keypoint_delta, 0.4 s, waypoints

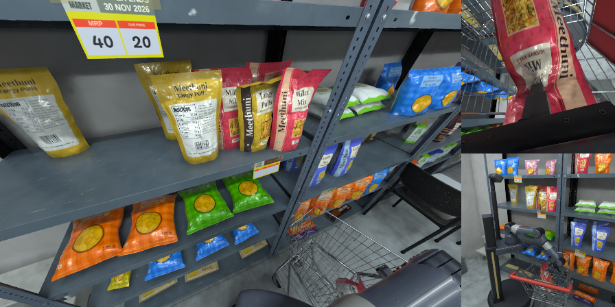R 595 861 152, -69 70 -19, 43 18 -89, 0. Base. Head 13 38. Camera 1616, 0 61 79, 100 0 0

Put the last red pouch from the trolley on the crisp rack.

R500492500497498503501500495 B500500500 E499500
